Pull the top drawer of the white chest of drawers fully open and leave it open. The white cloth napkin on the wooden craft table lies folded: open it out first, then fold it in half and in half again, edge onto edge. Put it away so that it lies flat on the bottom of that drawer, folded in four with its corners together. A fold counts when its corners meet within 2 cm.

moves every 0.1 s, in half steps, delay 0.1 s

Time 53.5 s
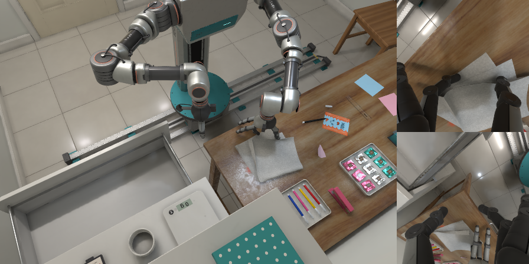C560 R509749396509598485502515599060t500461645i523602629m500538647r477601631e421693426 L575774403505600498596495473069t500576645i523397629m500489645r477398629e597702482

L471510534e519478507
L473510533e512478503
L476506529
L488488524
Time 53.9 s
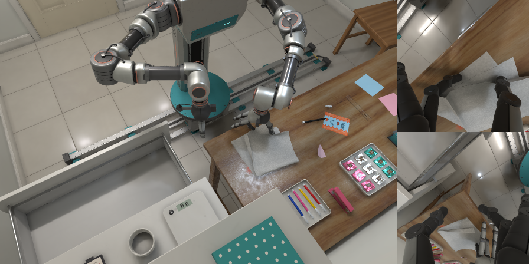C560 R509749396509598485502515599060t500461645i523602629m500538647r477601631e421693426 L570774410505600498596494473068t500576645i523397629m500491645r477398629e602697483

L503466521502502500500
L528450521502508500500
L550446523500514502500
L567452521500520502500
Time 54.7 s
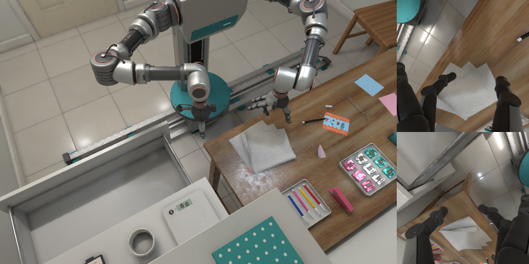C560 R509750396509598485502515599060t500461645i523602629m500538647r477601631e421693426 L589758419504600496588495452079t500576645i523397629m500479650r477398629e621684493

L567474512500520500500
L557480510500518500500
L547482510500516500500
L537486507500512500500
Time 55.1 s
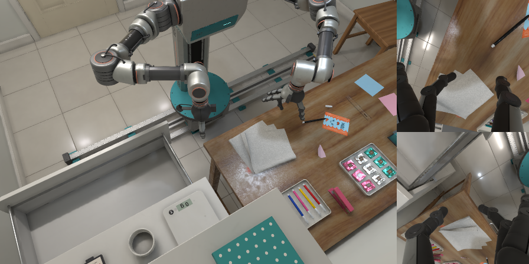C560 R510749396509598485502515599060t500461645i523602629m500538647r477601631e421693426 L603752422503600496579495439080t500576645i523397629m500479650r477398629e630682500

L530490505500508500500
L516494502500504500500
hold
L500500500
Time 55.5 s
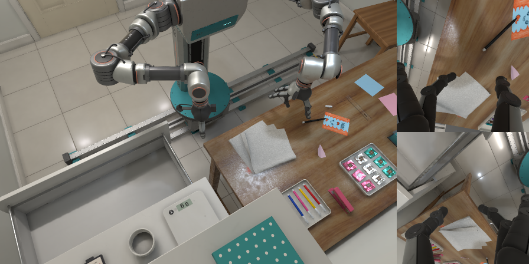C560 R510750396509598485502515599060t500461645i523602629m500538647r477601631e421693426 L608750423503600495576495435080t500576645i523397629m500479650r477398629e634681503

hold
R504502501t500503500m500497500r500502498 L503500503t500497500m500493497
R525504500500498500500t500505500m500492500 L515500514498506501500t500491500
R548506499502496500500m500490500 L532500530497512505500t500488500
R569508503504494499500t500505500m500495500e562492476 L547502544496516507500t500487500
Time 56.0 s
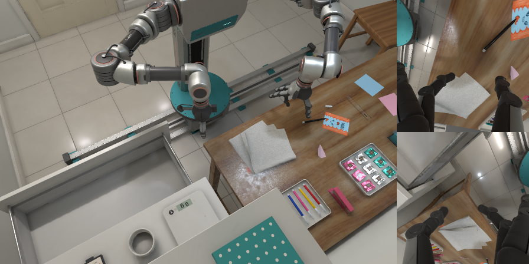C560 R511750396509598485502515599056t500462645i523602629m500536647r477600631e423693426 L609750424502600495575495434080t500573645i523397629m500476647r477398629e636681505

R584510502504494499500t500505500m500495500e572492475 L557502553494520509500t500486500
R592510502504492499500t500502500m500499500e582496475 L558500556494522509500t500484500
R597512501504492499500t500510498i500498502m500485497r500501499e590502477 L556500555494520509500t500482500
R598512502504492499500t500503500i500501500m500499500r500502498e593502482 L552500548494518509500t500482500
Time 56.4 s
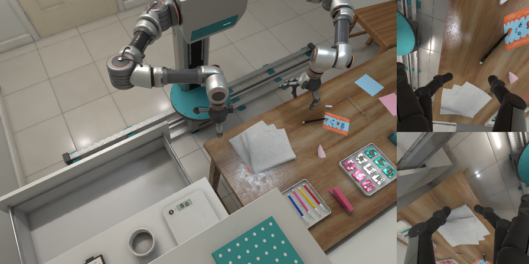C560 R529752397509599489497511599044t500467645i523602629m500529647r477600631e439692420 L620750435495599490565495424068t500558645i523397629m500472647r477398629e649682519

R598512502505492497500t500510498i500498502m500487497r500501499e594506486 L549500543496516507500t500485500
R598512502505492497500t500499500i500500499m500506501r500504496e593508492 L542500539497514505500t500489500
R598514502504492499500m500505501r500504496e597508497 L533500533497514505500t500489499
R599514500504492499500i500503497e598508504 L528502528497510503500t500496500m500501500
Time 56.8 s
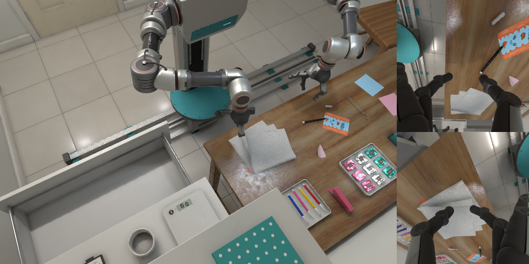C560 R551755397511599494491507599029t500474644i523601631m500520645r477599632e460693418 L630750445489599487555495416051t500540645i523397629m500472647r477398629e658685532

R599512500505492497500 L522502520497508503500t500491498i500502502m500515496r500502502
R598514502503492497500i500504496 L512500511t500498500i500500501m500499500r500499500
R596518503502494499500i500504496 Lt500495500
R592524504502494499500 Lm500492502
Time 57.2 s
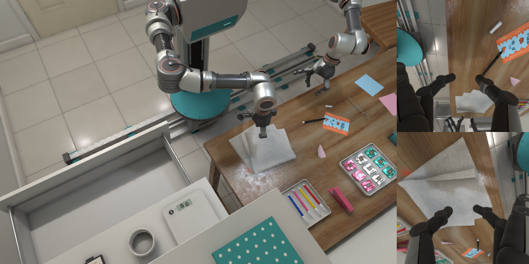C560 R572758398512599499485503599039t500471644i523600632m500528647r477599632e482696420 L635750449485598486549495413036t500533644i523398630m500480645r477398630e661687539

R583532506502496499500 Lt500497500
R570536507500498498500 Li500499499
R558538506e563522530
R548536506e555520528
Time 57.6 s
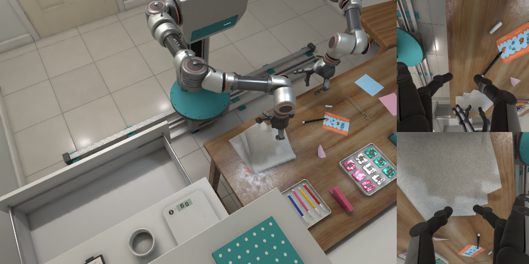C560 R591764400512599502482500598039t500471644i523599632m500528647r477599632e503702427 L635750449486598486550495413041t500531645i523399631m500472647r477397629e661687539

R539534508e545518526 L500500500i500498498
R530528505
R524522504
R514516501
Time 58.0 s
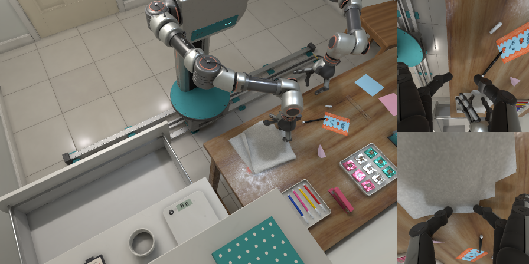C560 R600772401512599501482501598039t500471644i523599632m500528647r477599632e513706433 L635750449486598486550495413041t500530645i523399631m500472647r477397629e661687539

R504512501
R500510500
R500512500
hold
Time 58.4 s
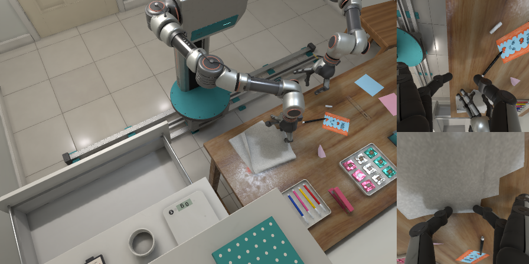C560 R601774402513599501482501598039t500471644i523599632m500527646r477599632e516708434 L635750449486598486550495413041t500530645i523399631m500472647r477397629e661687539

R500512498
hold
Rm500502502
Rt500499501
hold
L503502497
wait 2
